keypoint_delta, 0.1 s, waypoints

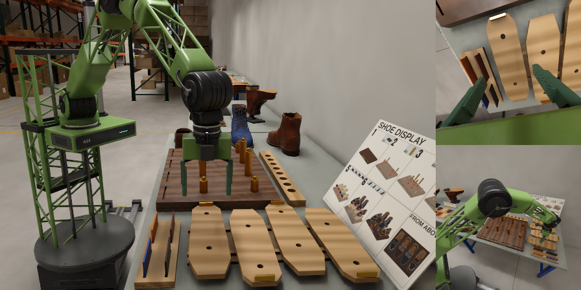R -23 336 726, 0 100 1, 100 0 7, 95. Base. Camera 467, 0 29 96, 100 -1 0

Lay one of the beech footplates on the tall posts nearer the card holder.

R503551474500500498500500498 B499500500
